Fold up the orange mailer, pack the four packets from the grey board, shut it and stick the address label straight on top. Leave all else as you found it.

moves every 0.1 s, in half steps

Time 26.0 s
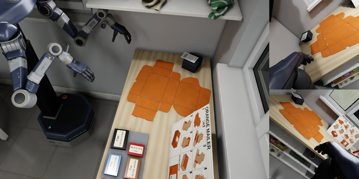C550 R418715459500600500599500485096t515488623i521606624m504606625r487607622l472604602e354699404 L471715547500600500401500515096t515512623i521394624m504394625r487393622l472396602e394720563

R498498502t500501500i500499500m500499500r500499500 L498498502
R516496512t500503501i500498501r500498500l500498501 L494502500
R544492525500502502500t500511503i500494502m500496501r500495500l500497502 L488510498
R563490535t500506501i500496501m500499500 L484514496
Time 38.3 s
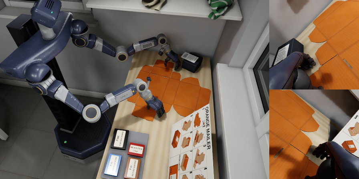C550 R526761428492600503593509465062t515509624i521585626m504585625r488586622l472590609e439716393 L563760527491600503407491535062t515491624i521415625m504414625r488414622l472412609e471729529

R496508500 L498506500
R498506498 L498504498
R498506498 L498506498
R498508498 L496506498
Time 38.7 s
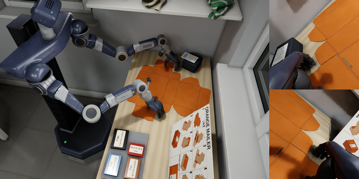C550 R526762428492600503593508465062t515509624i521585626m504585625r488586622l472590609e439717393 L563762527492600503407491535062t515491624i521415625m504414625r488414622l472412609e470730529

R498508500 L496506500
R498512500i501501500 L498510500
R498500500m500501500 L498498500
hold
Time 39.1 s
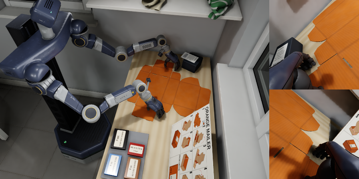C550 R526762428493600503593508465061t515509624i521585626m504585625r488586622l472590609e439717393 L563762527492600503407491535062t515491624i521414625m504414625r488414622l472412609e470730529

hold
R496500500
Ri500502500
hold
R496500504 L494500498
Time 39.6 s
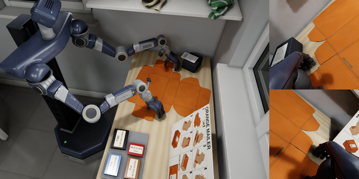C550 R526762428492600503593508465062t515509624i521585626m504586625r488586622l472590609e439717393 L563762527492600503407491535062t515491624i521414625m504415625r488414622l472412609e470730529

R495502512 L491502491
R493504518502500502500 L485504487500498500500
R489504513 L480504493
R485504509i501499499m500499500 L480504499i500501500
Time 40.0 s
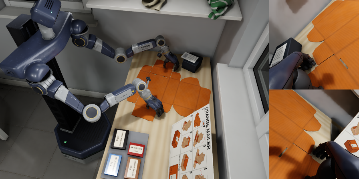C550 R525762431492600503593509465063t515509624i521588625m504586625r488586622l472590609e439718394 L561762526492600503406492534062t515491624i521414625m504414625r488414622l472412609e468733528

R482504505i501498499 L480504501
R478504500i500497500 L476504500500500502500
R472504494500498502500 L466504500500498502500
R463504491500496502500 L452504497i501502500
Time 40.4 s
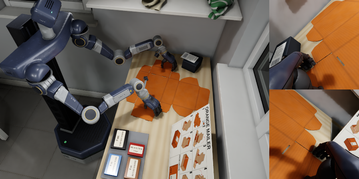C550 R521762431492600503594508466063t515509624i521586625m504586625r488586622l472590609e437720391 L556763526493600503406492533063t515491624i521413625m504414625r488414622l472412609e465737527

R451504488500496502500 L436504493500496502500i501503500
R443504488500496502500 L426504493500496502500
R441504488502496502500m499499501e468516466 L424502493500496504500
R439504488502496502500 L424502493500496504500
